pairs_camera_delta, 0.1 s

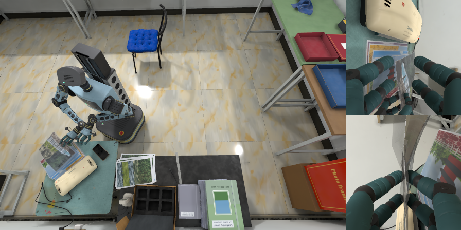R -950 253 1397, -61 73 -30, -15 26 95, 0, tips 18 -6 132, 19 9 133, -19 8 133, -19 -7 132. L -761 232 1357, -43 90 7, -23 -3 -97, 25, tips 19 21 131, 19 -20 131, -19 -20 131, -19 20 131. Base. Camera 1462, -2 -43 -90

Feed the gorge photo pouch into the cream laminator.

R: position x=+16 y=+16 z=+18 rotation rx=+1.9 ry=-0.9 rz=+2.5 thumb thumb_x=+0 thumb_y=+28 thumb_z=-19 index index_x=+0 index_y=-41 index_z=-31 middle middle_x=+0 middle_y=-39 middle_z=-30 ring ring_x=+0 ring_y=+37 ring_z=-29 | L: position x=+1 y=-1 z=-6 rotation rx=+0.6 ry=-0.3 rz=-1.8 grip=-1 thumb thumb_x=+0 thumb_y=+0 thumb_z=+0 index index_x=+0 index_y=+0 index_z=+0 middle middle_x=+0 middle_y=+0 middle_z=+0 ring ring_x=+0 ring_y=+0 ring_z=+0 | base forward=+0 left=+0 turn_left=+0.0
